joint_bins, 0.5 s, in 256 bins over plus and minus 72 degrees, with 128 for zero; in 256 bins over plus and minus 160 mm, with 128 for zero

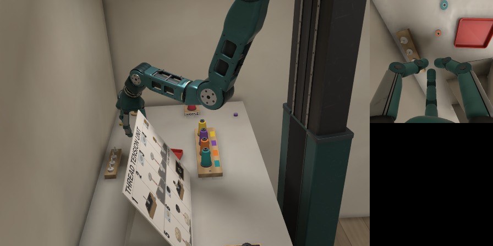R joints 41 14 86 -5 -60 -164, 424 -298 129, 8 4 -100, -58 81 -1, 14, tips 0 -15 152, 13 8 152, -13 7 152. Torso joints 835. Base. Camera 426 949 822, -14 -87 -48, -98 19 -6

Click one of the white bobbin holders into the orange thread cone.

124 148 78 125 158 134 24 128 128 128 128 128 128 128 128 128 128 128 128 128
